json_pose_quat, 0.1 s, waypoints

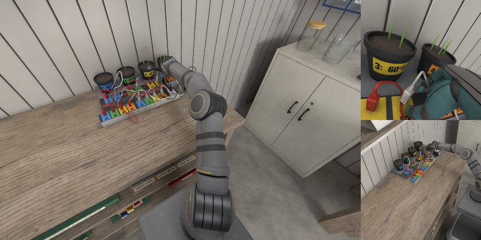R 716 -174 55, 33 23 -92, 76 -65 11, 18, tips 12 18 104, 13 61 105, 5 37 62. Base. Head -30 49. Camera 8 118 569, 57 -33 -75, -51 -86 0
{"arm": {"position": [0.716, -0.174, 0.055], "rotation": [0.035, -0.884, -0.420, -0.203], "gripper": 0.018, "thumb": [0.012, 0.018, 0.104], "index": [0.013, 0.061, 0.105], "middle": [0.005, 0.037, 0.062]}, "base": [0.000, 0.000, 0.000], "head": [-0.532, 0.849]}

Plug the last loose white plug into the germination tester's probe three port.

{"arm": {"position": [0.717, -0.158, 0.053], "rotation": [0.033, -0.885, -0.420, -0.199], "thumb": [0.013, 0.019, 0.104], "middle": [0.005, 0.036, 0.062]}, "base": [0.000, 0.001, 0.000], "head": [-0.525, 0.849]}
